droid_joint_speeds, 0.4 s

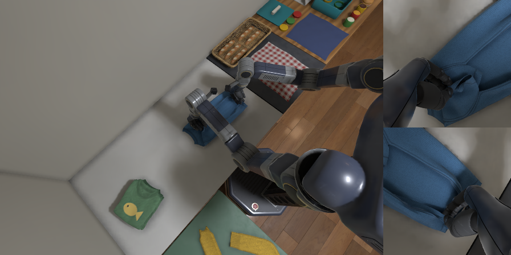R joints 19 34 -57 79 30 -100 43, 412 -74 24, -64 6 -77, 76 -7 -64, 0, tips 12 49 119, 17 58 125, 4 57 125, -12 51 122, -28 53 109. L joints -11 31 6 70 -3 -103 0, 463 146 28, -64 5 -77, -76 6 64, 0, tips 16 -47 120, 22 -59 126, 3 -54 124, -13 -50 122, -28 -51 109. Torso joints 652. Base. Camera 247 420 930, 27 -23 -94, -72 -69 -4

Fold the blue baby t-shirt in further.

[0.00, 0.00, 0.00, 0.00, 0.00, 0.00, 0.00, 1.00, 0.000, 0.000, 0.000, 0.000, 0.000, 0.000, 0.000, 0.000, 0.000, 0.000, 0.000, 0.000, 0.000, 0.000, 0.000, 0.00, -0.01, 0.00, 0.02, 0.00, -0.01, 0.00, 1.00, 0.000, 0.000, 0.000, 0.000, 0.000, 0.000, 0.000, 0.000, 0.000, 0.000, 0.000, 0.000, 0.000, 0.000, 0.000, 0.000, 0.000, 0.000, 0.000]
